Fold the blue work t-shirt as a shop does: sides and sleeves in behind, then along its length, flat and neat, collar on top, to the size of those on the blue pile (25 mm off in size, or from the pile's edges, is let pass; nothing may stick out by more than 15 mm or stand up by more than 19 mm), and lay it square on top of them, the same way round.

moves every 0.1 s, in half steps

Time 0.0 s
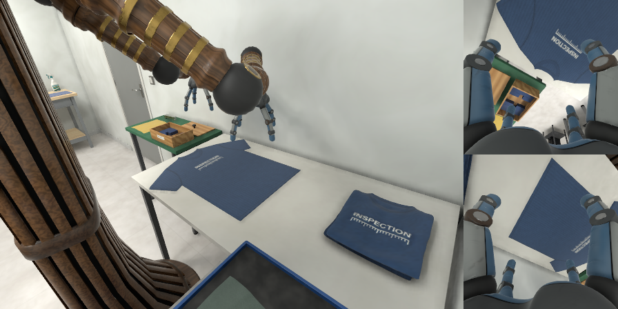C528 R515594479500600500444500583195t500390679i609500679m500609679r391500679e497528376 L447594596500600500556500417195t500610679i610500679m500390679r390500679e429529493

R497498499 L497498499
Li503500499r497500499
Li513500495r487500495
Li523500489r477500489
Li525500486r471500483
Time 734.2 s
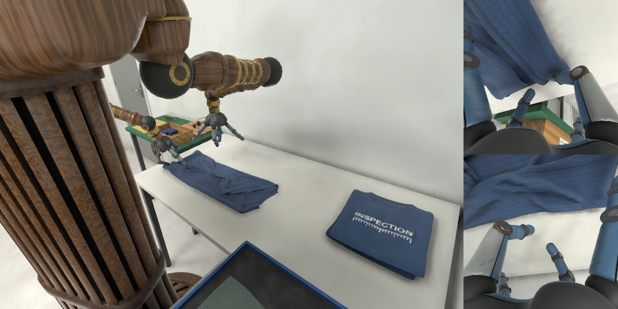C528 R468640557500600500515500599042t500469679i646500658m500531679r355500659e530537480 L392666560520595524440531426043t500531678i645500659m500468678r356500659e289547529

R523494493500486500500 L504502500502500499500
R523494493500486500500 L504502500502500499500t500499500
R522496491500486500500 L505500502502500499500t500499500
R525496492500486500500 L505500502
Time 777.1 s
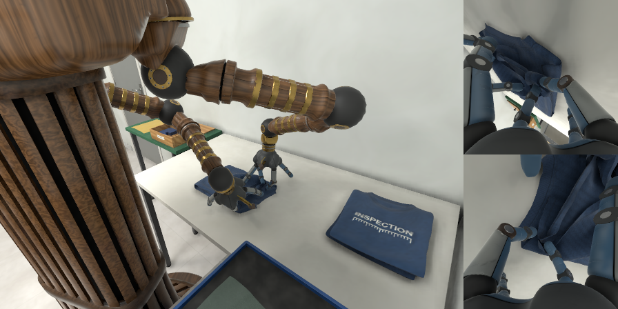C528 R526665480491599493463503593028t500476679i642500661m500524679r354500658e565550396 L489662451512579561509560420000t500510678i616500677m499491680r385500677e426571489

R504500494491502495500t500505498i503500497m500493497r501500501
R506500493491502495500t500501500i504500496m500499500r501500500
R508498492491502495500i502500498
R509498490491502495500r498500499e502488521
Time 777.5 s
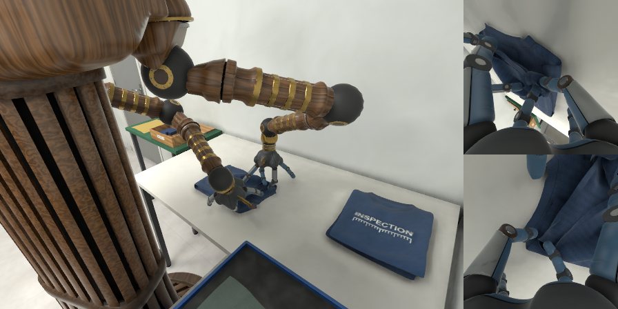C528 R528665478494599487465510593024t500478678i646500658m500522678r355500658e565549400 L489662451512579561509560420000t500510678i616500677m499491680r385500677e426571489

R511498489491502495500
R511498489491502495500
R510498487494502496500
R511498489497502497500
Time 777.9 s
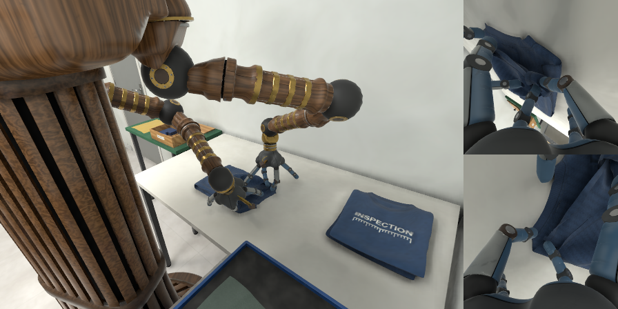C528 R531665476497598482467516593025t500477679i646500657m500522679r354500657e565547402 L489662451512579561509560420000t500510678i616500677m499491680r385500677e426571489

R509496490497502497500
R506490493499502498500
R504484494502504499500
R504476494503504501500
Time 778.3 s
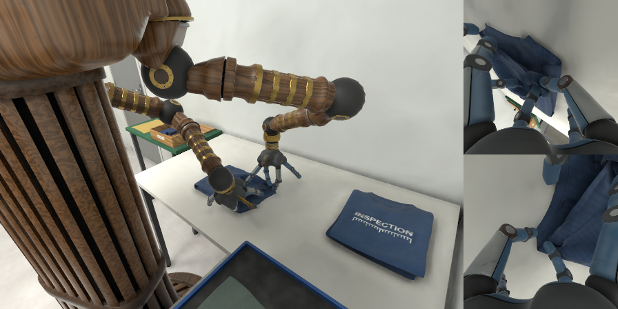C528 R533664474498598482469516594025t500477679i646500657m500522679r354500657e566545401 L489662451512579561509560420000t500510678i616500677m499491680r385500677e426571489

R504472494503504503500
R503472497
R502474499504502500500
R497476503504502500500
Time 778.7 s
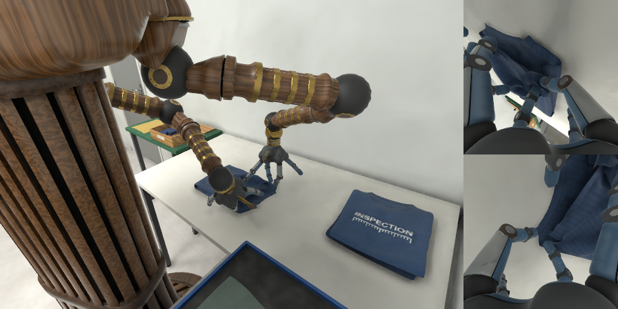C528 R534658474496599485471513595025t500477679i646500657m500522679r354500657e566542396 L489662451512579561509560420000t500510678i616500677m499491680r385500677e426571489

R494478507505502502500
R492478512507502501500
R491476515506504500500
R489476520506502500500
